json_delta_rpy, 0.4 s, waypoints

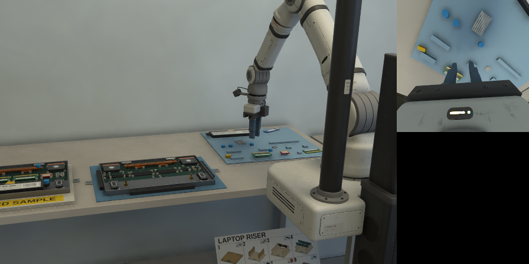R 582 62 893, 0 1 -100, 64 -77 -1, 28. Base. Camera -994 756 1430, 91 -28 -30, -28 -96 1

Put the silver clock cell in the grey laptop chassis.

{"arm": {"position": {"x": 15.7, "y": -85.4, "z": -19.1}, "rotation": {"roll": -0.3, "pitch": 0.0, "yaw": -11.0}}, "base": {"forward": 0.5, "left": 0.0, "turn_left": 0.0}}
